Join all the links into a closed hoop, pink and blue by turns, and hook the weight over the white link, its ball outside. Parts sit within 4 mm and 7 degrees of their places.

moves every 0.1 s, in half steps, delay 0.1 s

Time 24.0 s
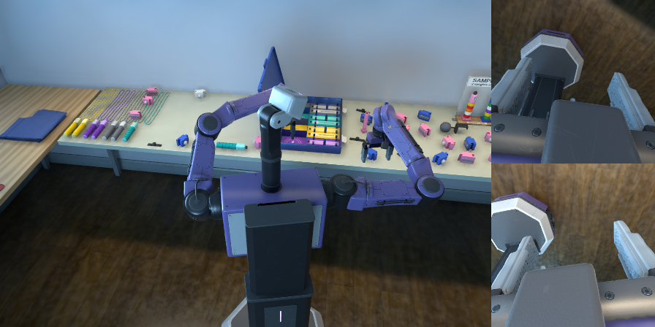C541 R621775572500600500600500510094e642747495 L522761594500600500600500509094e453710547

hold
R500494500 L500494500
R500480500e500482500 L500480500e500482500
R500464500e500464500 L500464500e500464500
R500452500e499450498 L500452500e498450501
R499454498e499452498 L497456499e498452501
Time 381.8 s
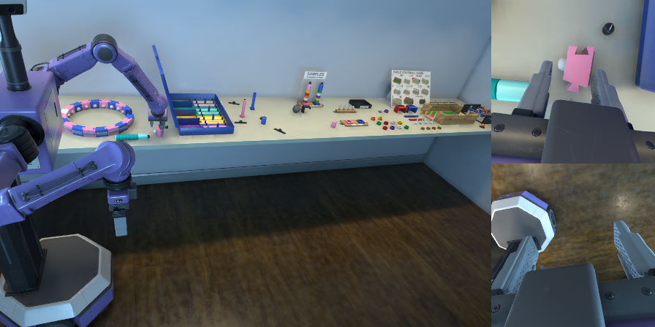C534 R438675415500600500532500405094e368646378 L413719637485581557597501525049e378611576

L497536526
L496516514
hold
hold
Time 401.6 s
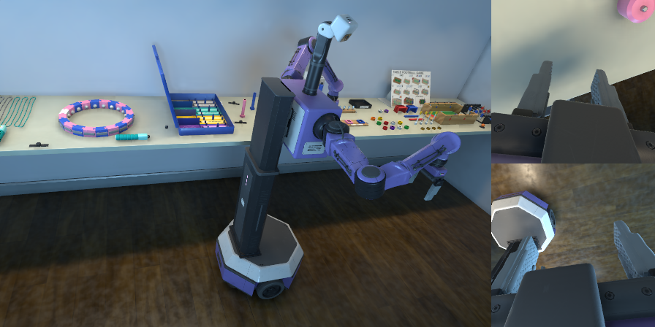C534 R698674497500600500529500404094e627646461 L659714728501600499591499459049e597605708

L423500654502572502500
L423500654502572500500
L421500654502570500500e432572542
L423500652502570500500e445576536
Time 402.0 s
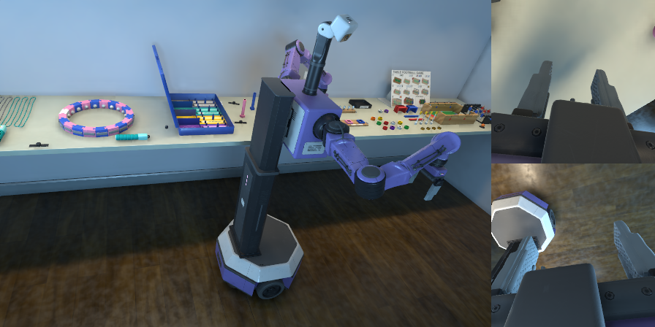C534 R698674497500600500529500404094e627646461 L646714753500600499567499426049e584616717

L426500646502566500500e464576530
L434500627502558500500e483564522
L447498602502546500500e496548514
L468498565502530500500e503528506
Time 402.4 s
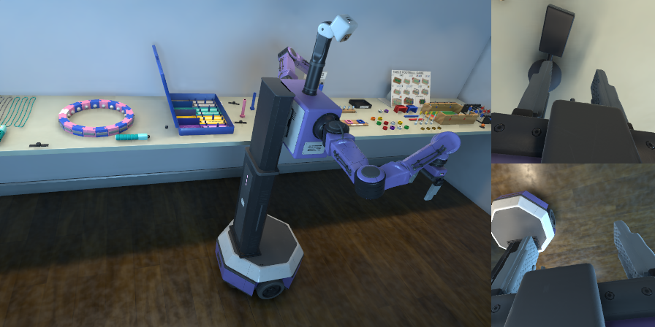C534 R698674497500600500529500404094e627646461 L635714775500600499538499408049e579628721

Le505516505
hold
hold
hold
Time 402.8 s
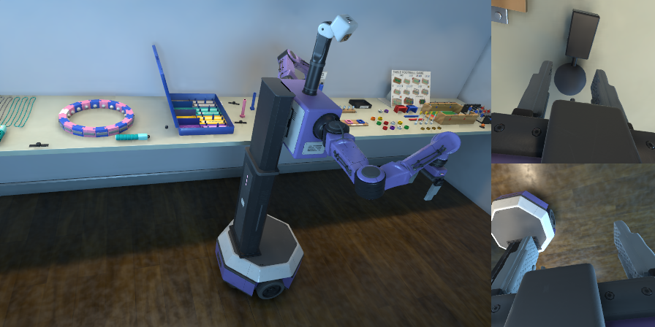C534 R698674497500600500529500404094e627646461 L633714779500600500532500405049e579630721

L500498500
hold
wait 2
L504526498
L508552497500502502500
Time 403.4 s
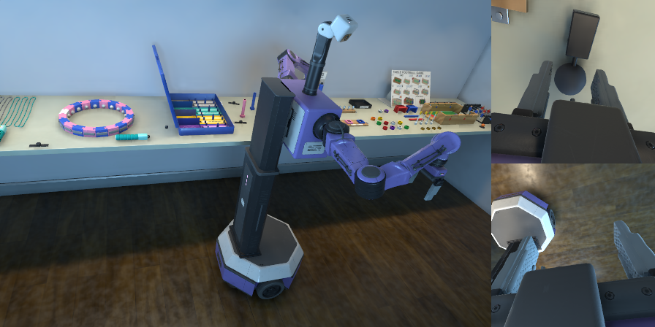C534 R698674497500600500530500404094e627646461 L633714779500600500532500405049e579630721

L508570497
L506568499
L502548498
hold
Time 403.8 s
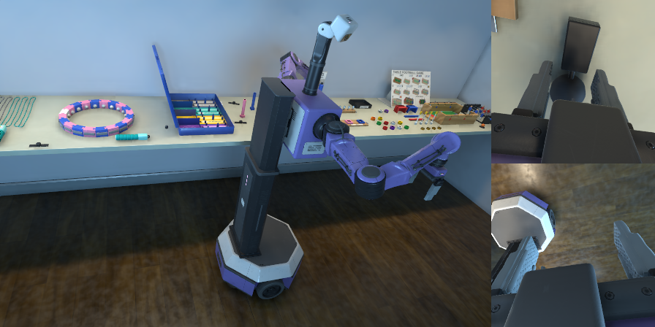C534 R698674497500600500529500404094e627646461 L634724778499600500531500405049e585633722

L500506500500500498500
hold
L500500500
hold
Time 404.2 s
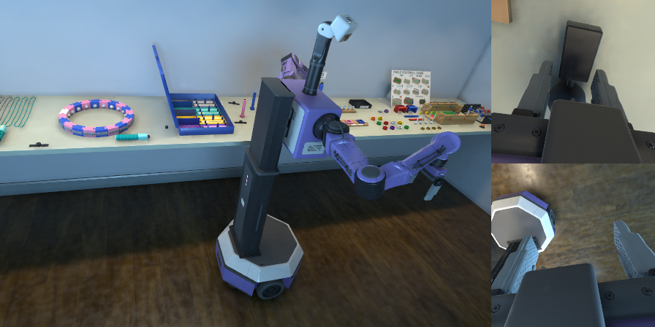C534 R698674497500600500529500404094e627646461 L634726778500600500531500405049e585634722

hold
hold
L502498498
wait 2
L500500500
hold
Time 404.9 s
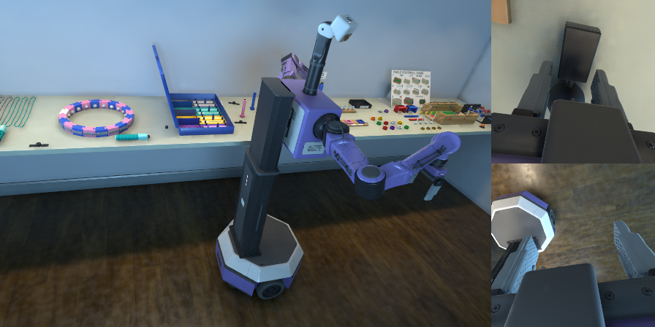C534 R698674497500600500529500404094e627646461 L634726778500600500531500405049e585634722

hold
L500500500500500500460
L500500500500500500460
L500500500500500500468
hold
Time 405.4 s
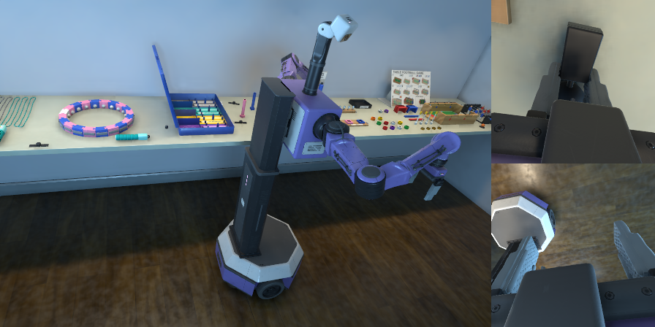C534 R698674497500600500529500404094e627646461 L634726778500600500531500405032e585634722

L500484500
L500454500
L508424485
L519406460
L538414422e463448489
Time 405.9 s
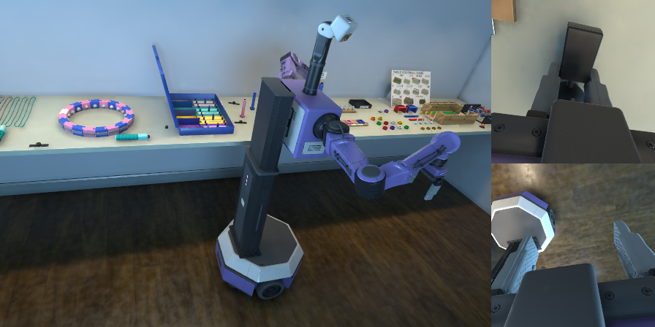C534 R698674497500600500530500404094e627646461 L635719777500600500531500405032e581629721

L554442388e475448487
L567468365e496448483
L572486352e516448482
L573490348e531446478
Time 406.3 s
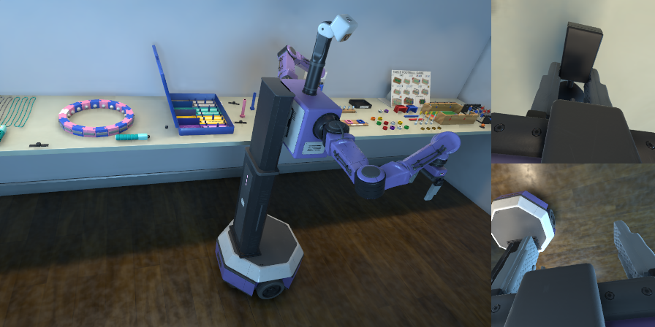C534 R698674497500600500529500404094e627646461 L644710760500600500531500405032e579620719

L573492344e545448475
L573492344e556452473
L573494344e564456470
L573494346e573458465
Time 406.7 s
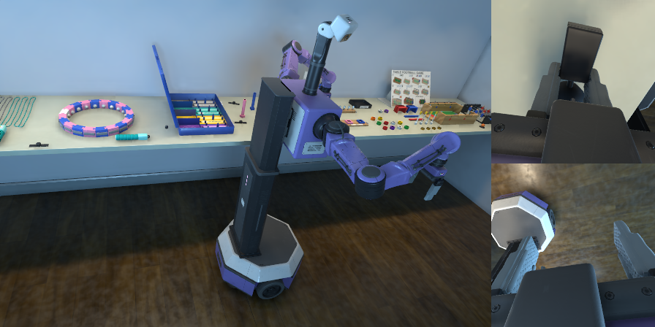C534 R698674497500600500529500404094e627646461 L656709735500600500531501405032e587612714

L575494346e580460457
L575494344e587464450
L576494342e589470444
L573494344e592474439
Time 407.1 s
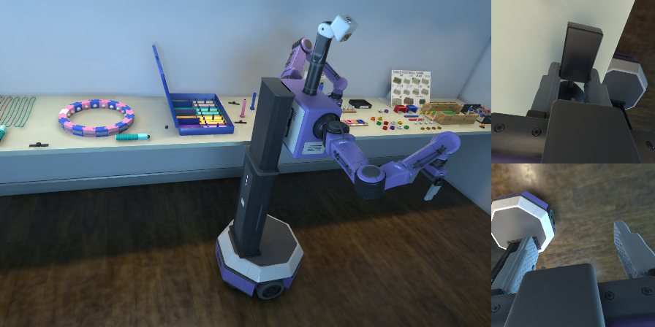C534 R698674497500600500529500404094e627646461 L668708711500600501532501405032e601606707

L573494346e591480434
L566496359e582486435
L555496380e569494444
L539498414
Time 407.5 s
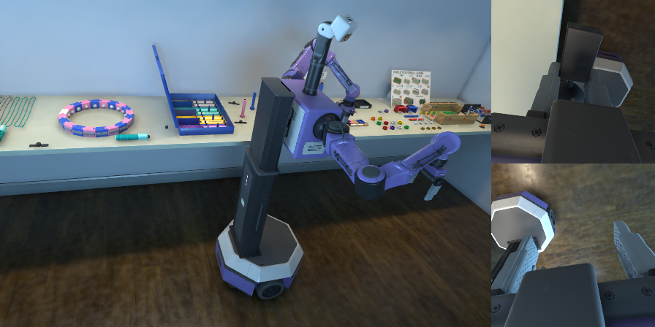C534 R698675497500600500529500404094e627646461 L680707687500600501531501405032e614603696

L522498450
hold
hold
hold
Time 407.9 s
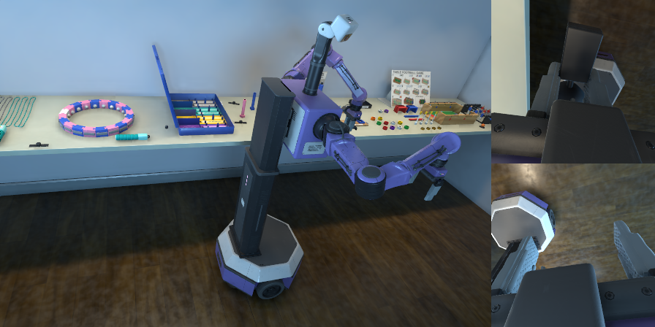C534 R698675497500600500529500404094e627646461 L684707679500600500531500405032e618603693

hold
hold
B498500500
B494500500
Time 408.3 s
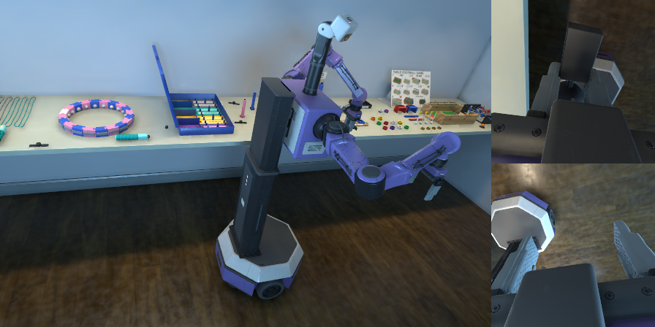C534 R698675497500600500529500404094e627646461 L684707679500600500531500405032e618603693

B489500500
B484500500
B479500500
B475500501
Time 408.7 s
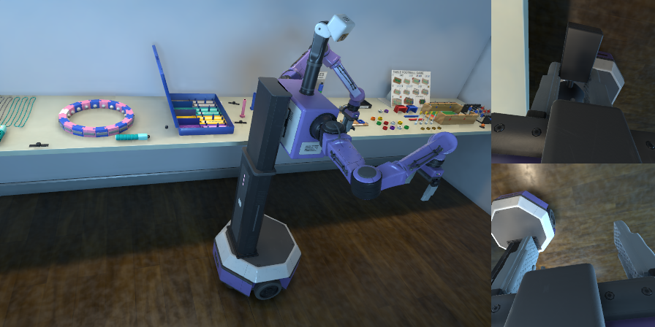C534 R692675495500600500529500404094e621646459 L678707677500600500531500405032e612603692

B470500501
B466500501
B462500501
B458500501
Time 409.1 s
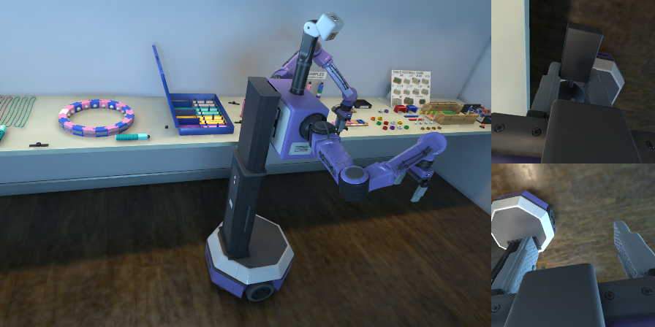C534 R679675491500600500530500405094e608646455 L665707673500600500532500405032e598603688

B454500501
B450500501
B447500501
B443500501
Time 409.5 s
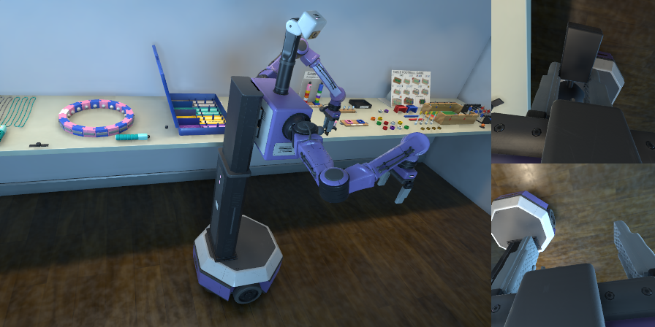C534 R659675485500600500530500405094e588646449 L645707667500600500532500405032e578603682

B440500501
B437500501
B435500502
B432500502
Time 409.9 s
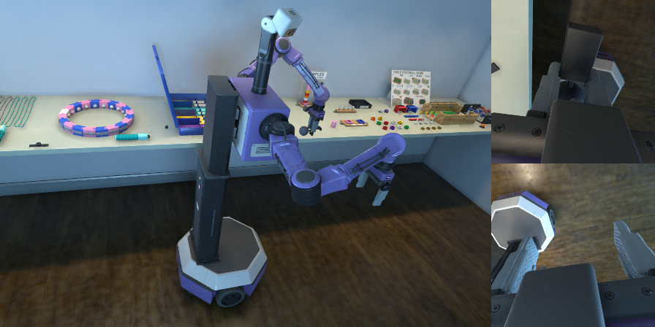C534 R634675478500600500530500405094e564646441 L619707659500600500532500405032e553603674

B430500502
B428500501
B426500501
B425500502
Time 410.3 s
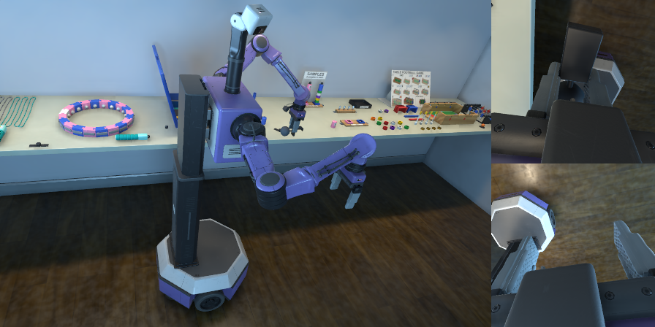C534 R606675469500600500531500405094e535646432 L590707651500600500532500405032e523603665

B424500502
B423500502
B422500502
B422500502
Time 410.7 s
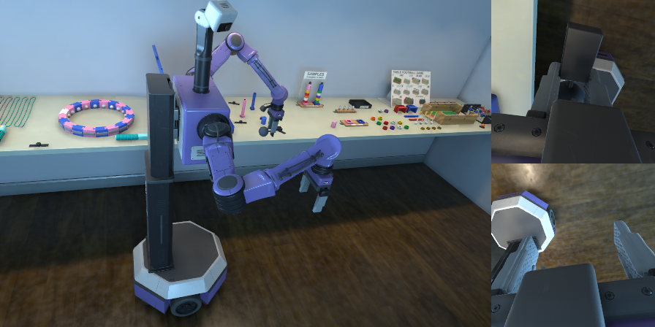C534 R575675460500600500531500405094e505646423 L558707641500600500533500406032e492603655

B422500502
B423500501
B423500502
B424500502
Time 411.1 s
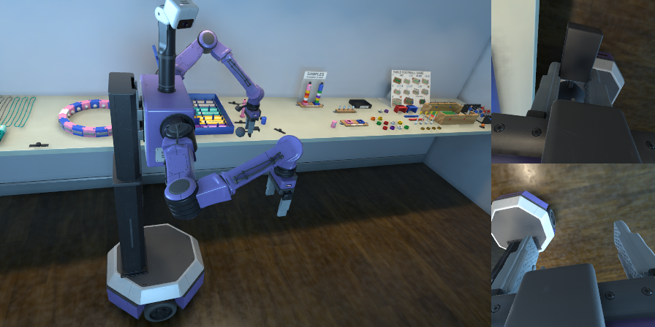C534 R545674450500600500531500405094e474646412 L527707631500600500533500406032e460603645

B425500502
B427500501
B428500501
B430500501
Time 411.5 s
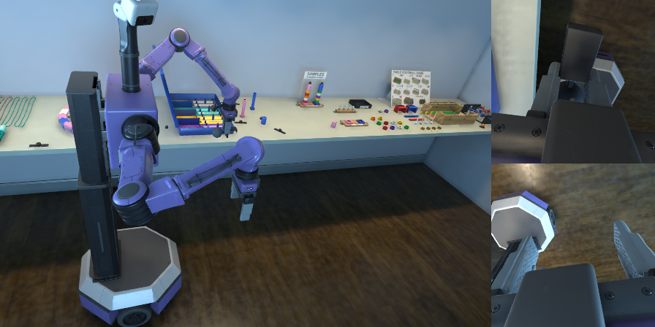C534 R515674440500600500532500405094e445646403 L497707622500600500534500406032e430603635

B432500502
B435500502
B438500502
B441500501
